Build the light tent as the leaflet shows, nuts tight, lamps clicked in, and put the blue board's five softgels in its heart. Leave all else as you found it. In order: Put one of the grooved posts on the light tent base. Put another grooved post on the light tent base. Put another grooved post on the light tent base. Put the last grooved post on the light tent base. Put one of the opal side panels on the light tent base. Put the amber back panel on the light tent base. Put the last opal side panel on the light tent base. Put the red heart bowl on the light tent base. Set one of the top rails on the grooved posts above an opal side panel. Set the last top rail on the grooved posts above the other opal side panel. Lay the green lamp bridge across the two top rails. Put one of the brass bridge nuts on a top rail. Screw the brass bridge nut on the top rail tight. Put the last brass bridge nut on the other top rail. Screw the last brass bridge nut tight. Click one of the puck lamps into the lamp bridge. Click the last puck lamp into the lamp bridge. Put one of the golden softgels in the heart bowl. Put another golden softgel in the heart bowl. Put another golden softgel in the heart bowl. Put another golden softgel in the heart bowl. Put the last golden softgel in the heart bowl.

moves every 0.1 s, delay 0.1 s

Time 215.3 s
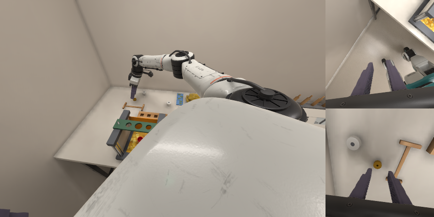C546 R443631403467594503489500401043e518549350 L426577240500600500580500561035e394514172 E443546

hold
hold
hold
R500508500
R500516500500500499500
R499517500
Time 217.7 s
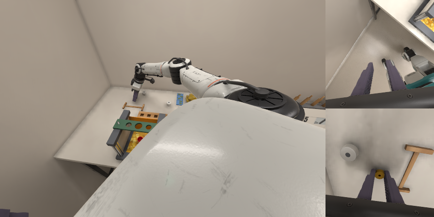C546 R443639403466594504487500401024e515554348 L426577240500600500580500561035e394514172 E443546

R500474500
R501460500
R500452499
R500447498
R500447495500498500500e510474504
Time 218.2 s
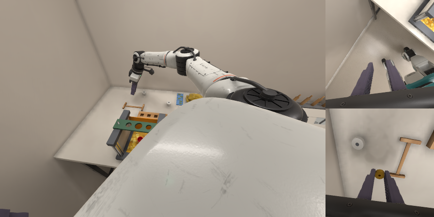C546 R443617403466594505487500401024e522543351 L426577240500600500580500561035e394514172 E443546

R501450484500494500500e515475502
R502456471499490500500
R502468459499486500500
R502479450499483500500
R503487445499481500500
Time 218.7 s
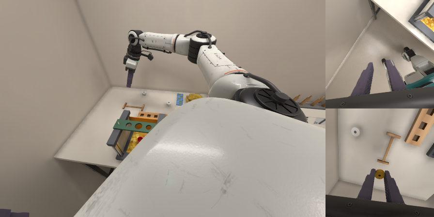C546 R444596386466594498508501400024e534534352 L426577240500600500580500561035e394515172 E443546

R503490444499480500500
R503491443499480500500
R503491443499480500500
R504492443499480499500
R503492443499480499500e502494499
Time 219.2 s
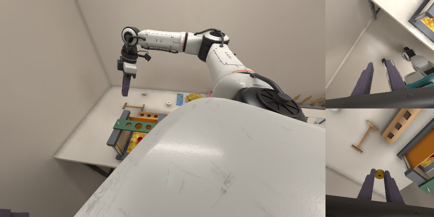C546 R446591355470594486544501410024e541533352 L426577240500600500580500561035e394515172 E443546

R503491443499481500500
R504491443499481500500
R504492444499480500500
R503496446499481499500
R502503457499485499500
